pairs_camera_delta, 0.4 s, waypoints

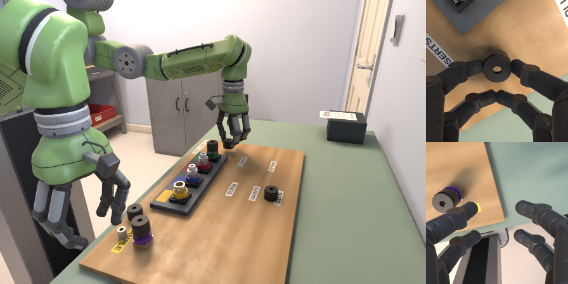R -180 121 397, 2 91 40, -56 35 -75, 40, tips 18 -28 147, 18 28 147, -18 28 147, -18 -28 146. L 61 -7 816, 2 91 40, -52 -33 79, 25, tips 19 20 147, 18 -21 146, -18 -6 142, -18 5 142. Base. Camera 374, -2 -91 -40

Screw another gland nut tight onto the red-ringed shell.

R: position x=+0 y=+0 z=+0 grip=-1 thumb thumb_x=+0 thumb_y=+0 thumb_z=+0 index index_x=+0 index_y=+0 index_z=+0 middle middle_x=+0 middle_y=+0 middle_z=+0 ring ring_x=+0 ring_y=+0 ring_z=+0 | L: position x=-22 y=-37 z=-36 rotation rx=-0.9 ry=-29.7 rz=-12.7 grip=-15 thumb thumb_x=+0 thumb_y=-18 thumb_z=-6 index index_x=+0 index_y=+24 index_z=-10 middle middle_x=+0 middle_y=+8 middle_z=-3 ring ring_x=+0 ring_y=-7 ring_z=-3 | base forward=+0 left=+0 turn_left=+0.0
